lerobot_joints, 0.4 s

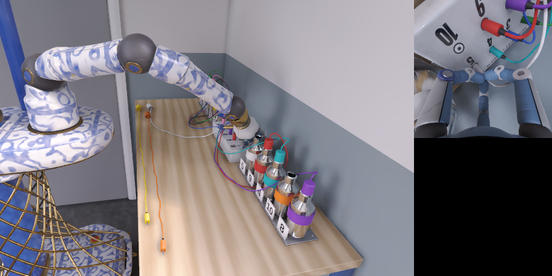R joints 38 70 40 72 6 24 -64, 747 -46 83, 55 44 -71, 64 33 69, 2, tips 0 -5 129, 10 6 132, -8 7 131. Torso joints 557. Base. Camera 319 -874 559, 25 85 -47, 97 -25 6
{"j1.pos": 37.8, "j2.pos": 69.9, "j3.pos": 40.4, "j4.pos": 71.8, "j5.pos": 6.5, "j6.pos": 23.6, "j7.pos": -64.2, "grip.pos": 1, "thumb_x.pos": 0.0, "thumb_y.pos": -5.1, "thumb_z.pos": 128.7, "index_x.pos": 9.8, "index_y.pos": 5.5, "index_z.pos": 132.3, "middle_x.pos": -8.0, "middle_y.pos": 6.6, "middle_z.pos": 131.4, "t1.pos": 557.3, "forward.pos": 0.0, "left.pos": 0.0, "turn_left.pos": 0.0}

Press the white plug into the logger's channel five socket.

{"j1.pos": 37.4, "j2.pos": 70.1, "j3.pos": 40.0, "j4.pos": 71.3, "j5.pos": 6.4, "j6.pos": 23.9, "j7.pos": -63.9, "grip.pos": 0, "thumb_x.pos": 0.0, "thumb_y.pos": -5.2, "thumb_z.pos": 129.3, "index_x.pos": 0.9, "index_y.pos": 0.2, "index_z.pos": 126.5, "middle_x.pos": -0.6, "middle_y.pos": 0.4, "middle_z.pos": 127.0, "t1.pos": 556.4, "forward.pos": 0.0, "left.pos": 0.1, "turn_left.pos": 0.0}
